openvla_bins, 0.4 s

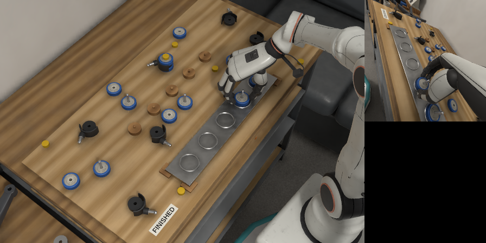R 189 -80 1450, 0 57 82, -100 7 -4, 42, tips 22 33 177, 34 97 178, 9 96 178, -14 60 79, -31 60 73. Base. Camera 1190, -1 -58 -82

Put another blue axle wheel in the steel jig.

128 128 128 128 128 128 88 128 116 130 129 134 129 128 136 129 128 128 128 128 128 128 128 128 128
